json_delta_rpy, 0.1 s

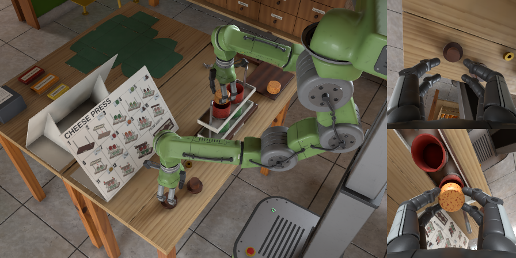R 435 -27 214, 0 -1 -100, -84 54 -1, 39, tips 19 -27 146, 18 28 146, -18 27 146, -18 -27 146. L 404 350 87, 0 0 -100, 20 -98 0, 44, tips 18 30 147, 18 -30 146, -18 -30 146, -18 30 146. Base. Camera -14 878 1203, 35 -55 -76, -84 -54 0

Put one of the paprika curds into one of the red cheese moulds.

{"right": {"position": {"x": -0.1, "y": 0.4, "z": -0.5}, "grip": 0.19}, "left": {"grip": 0.35}}
